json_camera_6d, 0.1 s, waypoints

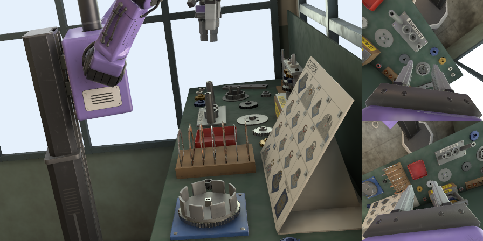R 92 -284 1372, 1 94 34, 28 -33 90, 48. L 103 -306 1732, 5 97 26, -57 -18 80, 48. Base. Camera 1341, -13 -94 -30
{"right": {"position": [0.092, -0.284, 1.372], "rotation": [-0.960, -0.091, 0.265, 0.280, -0.331, 0.901], "gripper": 0.048}, "left": {"position": [0.103, -0.306, 1.732], "rotation": [-0.818, 0.183, -0.546, -0.574, -0.184, 0.798], "gripper": 0.048}, "base": [0.000, 0.000, 0.000]}

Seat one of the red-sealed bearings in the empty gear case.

{"right": {"position": [0.103, -0.287, 1.359], "rotation": [-0.807, -0.290, 0.515, 0.589, -0.321, 0.742], "gripper": 0.048}, "left": {"position": [0.152, -0.270, 1.719], "rotation": [-0.570, 0.157, -0.806, -0.821, -0.069, 0.567], "gripper": 0.048}, "base": [0.000, 0.000, 0.000]}
